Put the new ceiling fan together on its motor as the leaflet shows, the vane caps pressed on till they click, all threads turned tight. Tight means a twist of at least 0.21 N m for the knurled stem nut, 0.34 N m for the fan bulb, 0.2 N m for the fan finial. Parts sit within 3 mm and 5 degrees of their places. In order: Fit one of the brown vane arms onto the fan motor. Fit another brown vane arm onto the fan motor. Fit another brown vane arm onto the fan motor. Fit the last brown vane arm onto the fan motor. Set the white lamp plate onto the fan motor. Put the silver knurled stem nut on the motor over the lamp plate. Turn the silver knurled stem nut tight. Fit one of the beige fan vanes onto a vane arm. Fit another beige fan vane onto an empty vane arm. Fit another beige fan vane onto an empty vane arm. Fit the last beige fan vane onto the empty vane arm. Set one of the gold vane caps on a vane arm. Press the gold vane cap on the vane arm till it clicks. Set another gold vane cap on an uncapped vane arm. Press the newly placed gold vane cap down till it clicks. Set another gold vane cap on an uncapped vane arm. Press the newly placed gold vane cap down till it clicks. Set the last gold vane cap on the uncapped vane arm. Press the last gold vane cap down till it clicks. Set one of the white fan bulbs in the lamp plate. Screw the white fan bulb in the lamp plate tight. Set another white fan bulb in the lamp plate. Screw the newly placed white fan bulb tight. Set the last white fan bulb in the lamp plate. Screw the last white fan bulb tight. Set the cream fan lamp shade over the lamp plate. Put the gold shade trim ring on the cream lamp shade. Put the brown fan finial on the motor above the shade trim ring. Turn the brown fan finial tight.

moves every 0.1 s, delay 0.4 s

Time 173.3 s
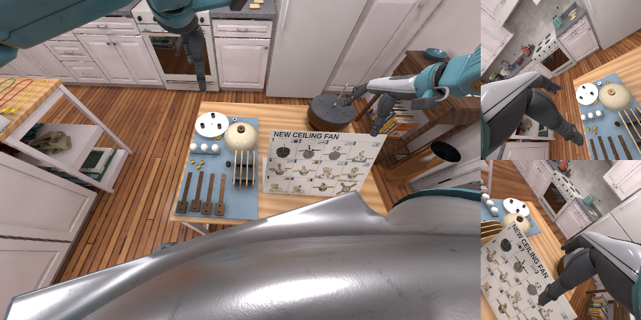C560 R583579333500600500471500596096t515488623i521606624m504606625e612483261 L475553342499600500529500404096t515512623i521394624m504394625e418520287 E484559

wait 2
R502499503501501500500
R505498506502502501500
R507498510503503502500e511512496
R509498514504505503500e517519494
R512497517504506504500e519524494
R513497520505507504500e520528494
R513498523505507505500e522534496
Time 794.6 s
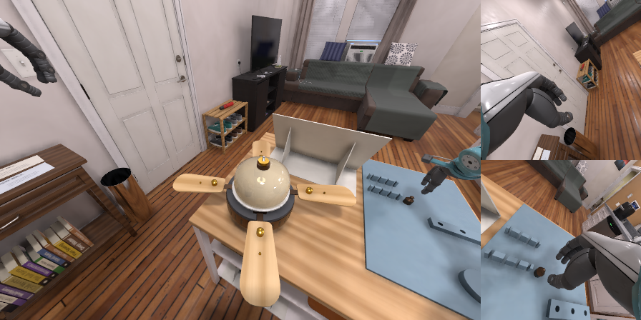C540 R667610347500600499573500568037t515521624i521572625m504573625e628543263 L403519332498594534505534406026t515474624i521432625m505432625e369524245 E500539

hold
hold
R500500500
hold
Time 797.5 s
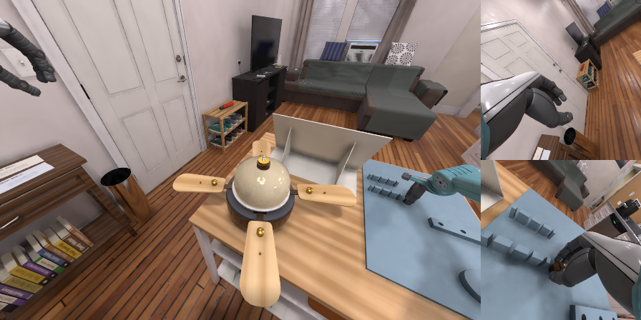C540 R665628349500600500573500568021t515527625i521563626m504563625e622551270 L403519332498594534505534406026t515474624i521432625m505432625e370524245 E500539

Ri499493498m500496499
Ri499492498
hold
hold
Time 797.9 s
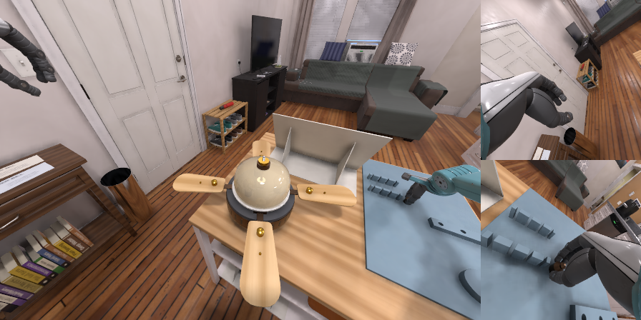C540 R665628349500600500573500568019t515529624i521563625m504564625e622551270 L403519332498594534505534406026t515474624i521432625m505432625e369524245 E500539

R500490500
R498478499500498500500
R491464496501492500500t501512497
R482456491500485500500i500492498
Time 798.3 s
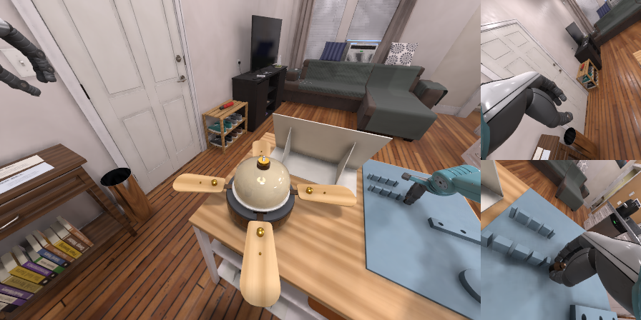C540 R665628349500600500573500568019t515529624i521563625m504563625e622551270 L403519332498594534505534406026t515474624i521432625m505432625e369524245 E500539

R476452488500480500500m500496498
R473451487500477500500i500491497
R471451487500476500500
R471451487500475501500
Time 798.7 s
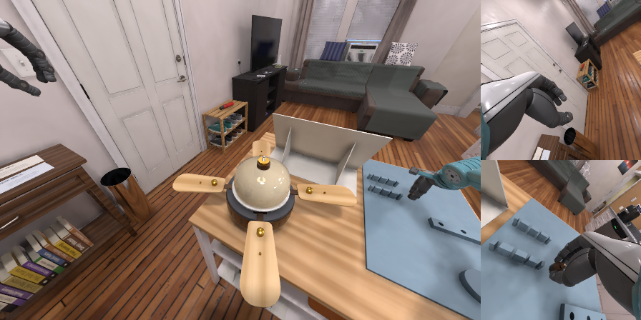C540 R661615347500600500565499576019t515529624i521563625m504563625e628543261 L403519332498594534505534406026t515474624i521432625m505432625e369524245 E500539

R471451487499475501500
R471451487499475500500
R471451487500476500500
R471451486500476501500
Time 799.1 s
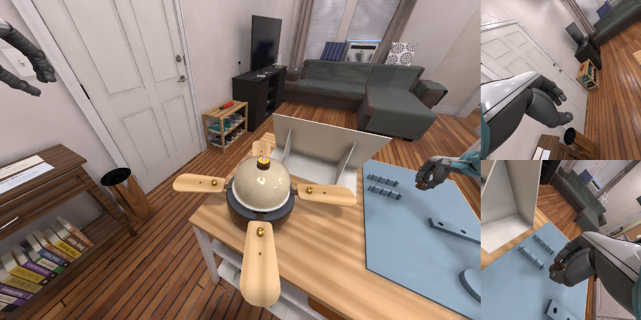C540 R650594342501600501536499593019t515529624i522562625m504563625e634539246 L403519332498594534505534406026t515474624i521432625m505432625e369524245 E500539

R471451486499475501500
R470451487499475500500
R467454489499475500500e498486506 Le501500500
R462460489499474501500
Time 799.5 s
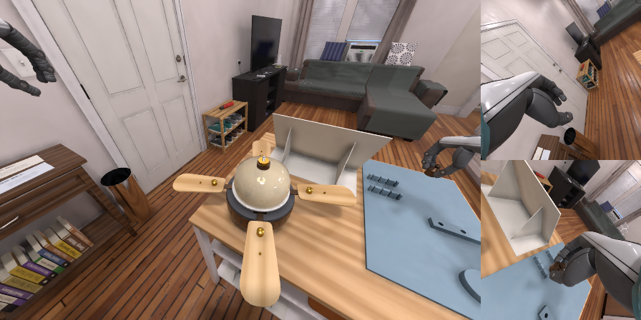C540 R638573336501600501501499600019t515529624i522562625m504563625e635538241 L403519332498594534505534406026t515474624i521432625m505432625e369524245 E500539

R455470491500474501500
R449483494500474500500
R445492496499475500500
R442498497499475501500
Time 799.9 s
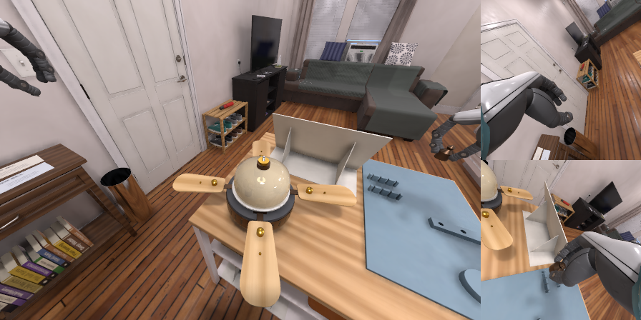C540 R624554330501600501465499594019t515529624i522562625m504563625e635533243 L403519332498594534505534406026t515474624i521432625m505432625e370524245 E500539

R441500497500475501500
R442500497500476501500e492489518
R443500497500476500500e489486523
R443500497500476500500e487487525
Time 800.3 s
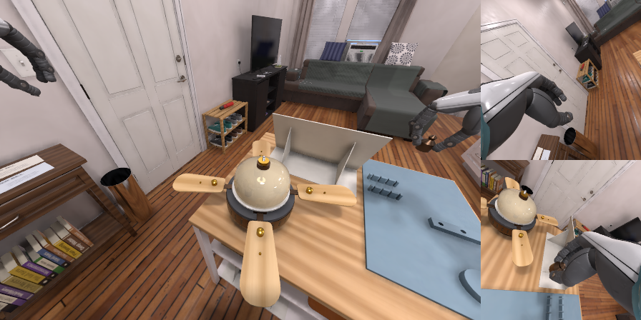C540 R601549328500600501433500575019t515529624i522562625m504563625e633530248 L403519332498594534505534406026t515474624i521432625m505432625e370524245 E500539

R442500498500476501500
R443500498500476501500
R443502500500476500500t502513496i499492498m501497499
R443503504500476500500e470489538
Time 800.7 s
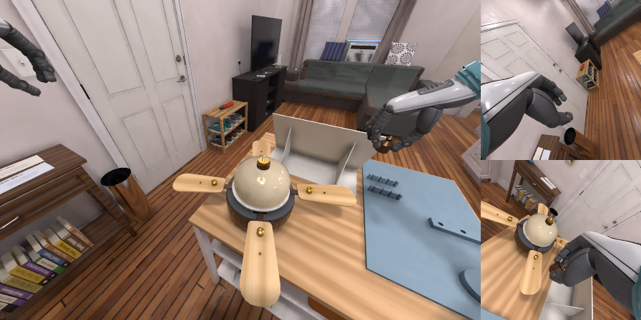C540 R576550327501600501411500546019t515529624i522562625m504563625e628525258 L403519332498594534505534406026t515474624i521432625m505432625e370524245 E500539

R445505510499476500500e463490541
R446508516500476501500e457496543
R447511520500476501500e451503543
R450511522500477500500e445504540
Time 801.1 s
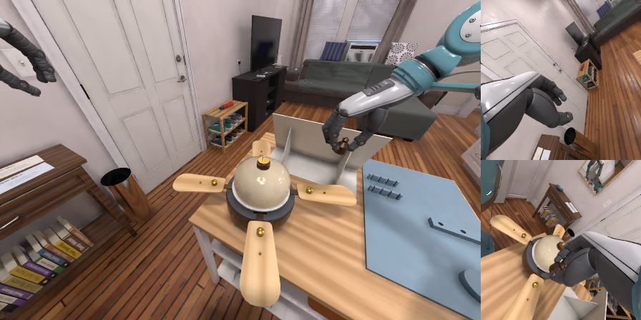C540 R555550326500600501401500517019t515529624i521562625m504563625e621522268 L403519332498594534505534406026t515474624i521432625m505432625e369524245 E500539

R454511522500479500500e442506534
R459510519501481500500e445505525
R474513512501488500500
R488515505501495500500
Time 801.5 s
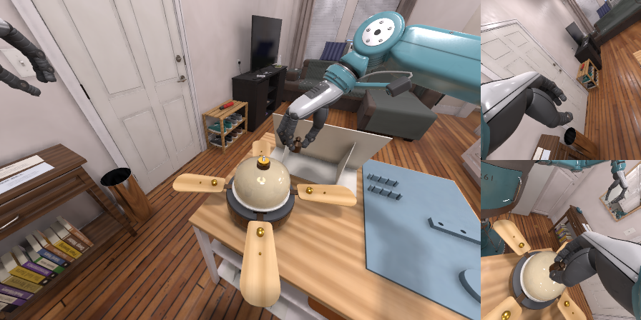C540 R529554334500600500403500477019t516530624i521563626m504563625e597520290 L403519332498594534505534406026t515474624i521432625m505432625e369524245 E500539

R497511502
hold
R500500500500500500500
hold
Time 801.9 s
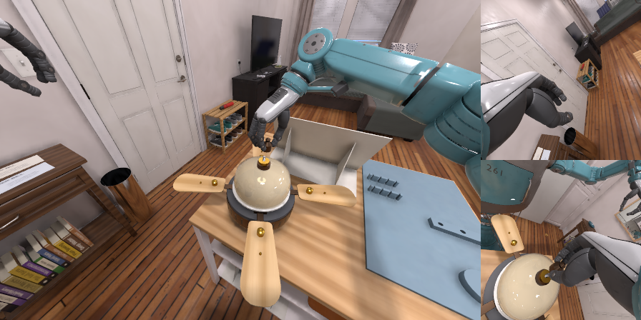C540 R518559339500600500409500459019t516530624i521563626m504563625e581523297 L403519332498594534505534406026t515474624i521432625m505432625e370524245 E500539

hold
R501503502498500499500
R501506504496500499500
R500509504496500499500
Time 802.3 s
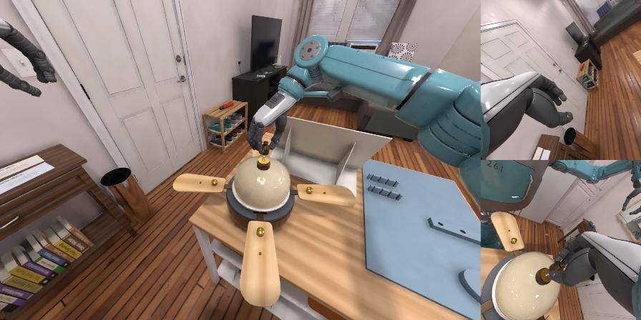C540 R517561340500600501409500458019t516530624i521563626m504563625e580524298 L403519332498594534505534406026t515474624i521432625m505432625e370524245 E500539

R500509502
R500505501
hold
hold
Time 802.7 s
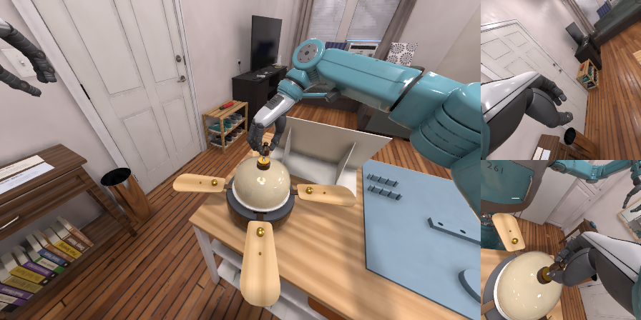C540 R517563341501600496409499458019t516530624i521563626m504563625e577526299 L403519332498594534505534406026t515474624i521432625m505432625e370524245 E500539

hold
hold
R500501500499500500500
R500503500
R499505500499500500500
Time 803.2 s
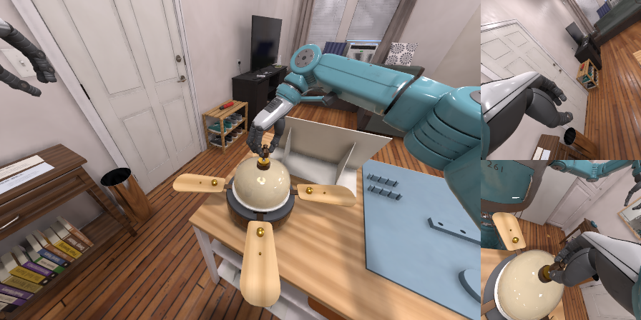C540 R517565341501600496409499458019t516530624i521563626m504563625e577526299 L403519332498594534505534406026t515474624i521432625m505432625e369524245 E500539

R500505500
R500504500
R500504500
R500504500
R500504500
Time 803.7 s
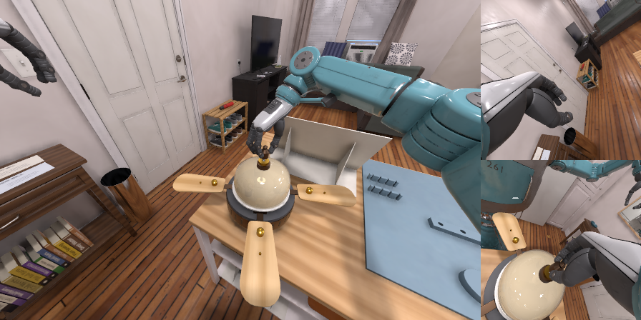C540 R517566341501600495409499459019t516530624i521563626m504563625e577528300 L403519332498594534505534406026t515474624i521432625m505432625e369524245 E500539

R500503500
R500500500
hold
hold
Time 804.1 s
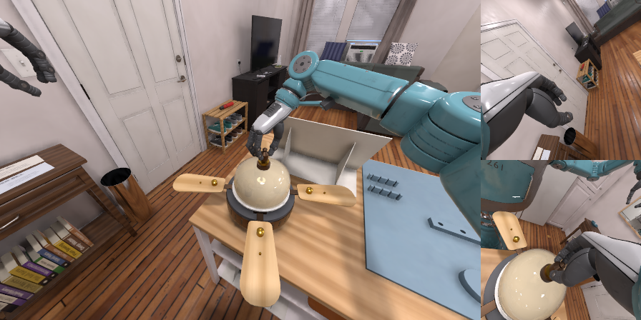C540 R517568341501600495409499458019t516530624i521563626m504563625e577528300 L403519332498594534505534406026t515474624i521432625m505432625e369524245 E500539

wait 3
R500500500500514500500
R500500500500529500500
R500500500501543499500e542486482
R500500500501551499500
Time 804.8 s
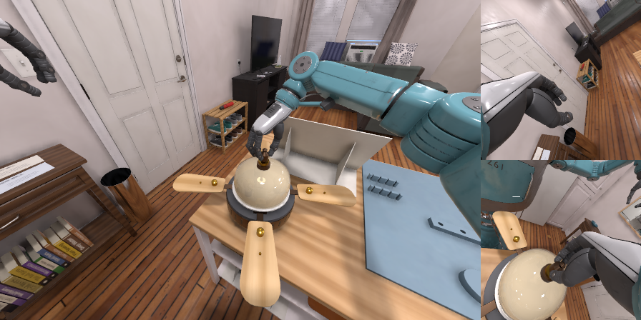C540 R517568341501600495409499458019t516530624i521563626m504563625e577528300 L403519332498594534505534406026t515474624i521432625m505432625e369524245 E500539

R500500500501551500500e530470476
R500500501501547501500e516461477
R500500501501545500500
R500500500500543500500
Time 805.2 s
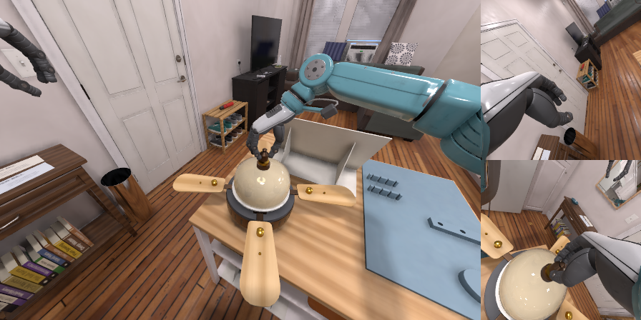C540 R517568341500600496401501514019t515530624i521563626m505563625e592523294 L403519332498594534505534406026t515474624i521432625m505432625e369524245 E500539

R500500501500542500500e477455484
R500500501500543500500e470463489
R500500500501545500500e471478497
R500500501501548500500e470490505
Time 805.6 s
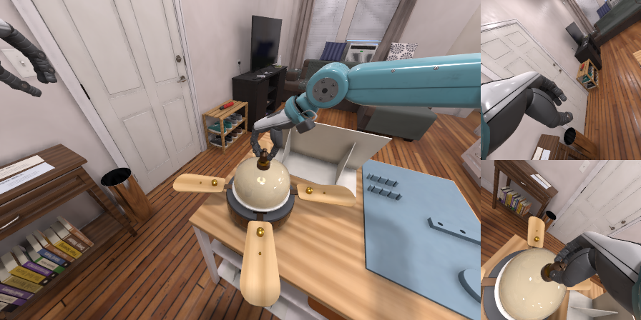C540 R517568341498600498431500572019t515530624i521563626m505564625e594506285 L403519332498594534505534406026t515474624i521432625m505432625e370524245 E500539

R500500501501552500500
R500500501501555500500e455500512
R500500501501556499500e459516520
R501500501500553499500e464526523
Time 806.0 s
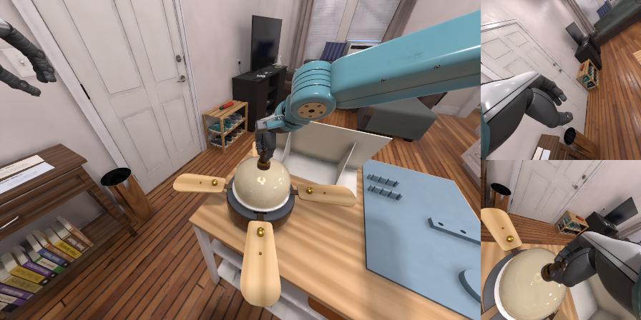C540 R517568341497600500489500599019t516530624i521563626m505564625e582495283 L403519332498594534505534406026t515474624i521432625m505432625e370524245 E500539

R501500500500545499500
R501500500501533499500
R501500500501517499500
R501500499500505500500t502508498i499493497m500497499
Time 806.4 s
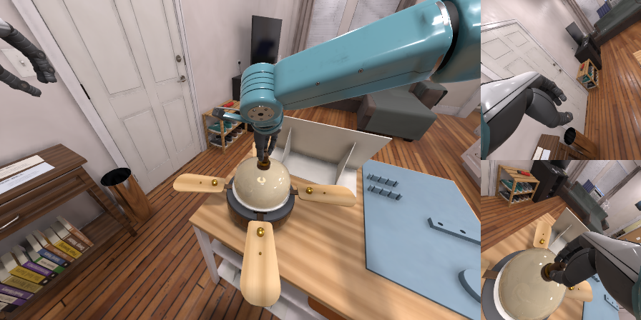C540 R516568342499600503563499578019t515529624i521562626m505564625e565500290 L403519332498594534505534406026t515474624i521432625m505432625e370524245 E500539

hold
Rt502509498
R500500500t501506499i500495499m500498500
Rt500501500i500499500m500499500
